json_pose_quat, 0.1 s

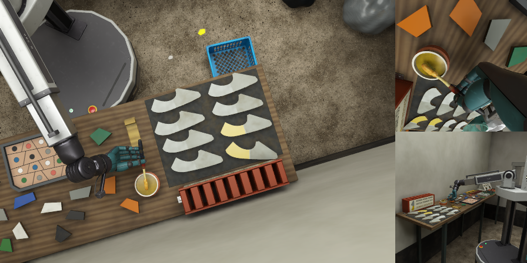R 628 -254 881, 80 51 -32, -39 3 -92, 5, tips 15 36 122, 21 58 122, 4 55 123, -13 54 119, -27 53 107. Base. Camera 810 -178 2144, -4 8 -100, 90 44 0
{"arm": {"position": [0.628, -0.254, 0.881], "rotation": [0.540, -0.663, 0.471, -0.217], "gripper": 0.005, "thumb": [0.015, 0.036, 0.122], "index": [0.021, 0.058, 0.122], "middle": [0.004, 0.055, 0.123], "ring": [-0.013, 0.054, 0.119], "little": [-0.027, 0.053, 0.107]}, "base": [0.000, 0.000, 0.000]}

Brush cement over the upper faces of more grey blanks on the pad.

{"arm": {"position": [0.631, -0.233, 0.899], "rotation": [0.539, -0.663, 0.472, -0.215], "gripper": 0.000, "thumb": [0.014, 0.051, 0.116], "index": [0.021, 0.049, 0.119], "middle": [0.005, 0.049, 0.120], "ring": [-0.013, 0.052, 0.119], "little": [-0.028, 0.054, 0.107]}}
